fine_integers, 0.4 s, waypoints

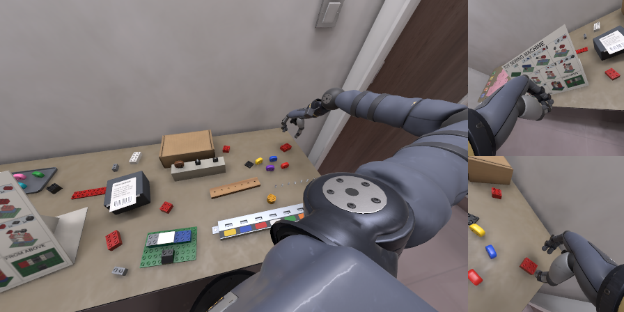R 367 -640 108, 0 0 -100, 100 -7 0, 47, tips 15 16 124, 24 77 125, 6 78 125, -10 41 66, -21 39 59. L 397 359 266, 0 0 -100, -100 0 0, 0, tips 15 -41 124, 23 -50 125, 6 -49 125, -10 -41 60, -22 -40 55. Base. Head -42 46. Camera 110 -54 549, 52 -47 -72, -67 -74 0
36668,-63981,10777,-22923,-21424,-43,4660,1501,1588,12440,2378,7741,12545,609,7756,12533,-973,4052,6578,-2140,3943,5904,39690,35937,26566,-22219,22202,-21,0,1500,-4121,12351,2339,-5000,12522,595,-4946,12462,-977,-4108,6018,-2158,-4027,5482,0,0,0,-7340,8001

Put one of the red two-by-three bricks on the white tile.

36717,-64052,1940,-24130,-20044,-63,4664,1534,1560,12438,2377,7706,12544,611,7769,12534,-975,4060,6572,-2122,3943,5916,39691,35940,26586,-22217,22200,-21,0,1514,-4350,12273,2337,-4874,12504,610,-4847,12399,-992,-4106,5949,-2066,-4017,5423,-6,0,-2,-7335,8001
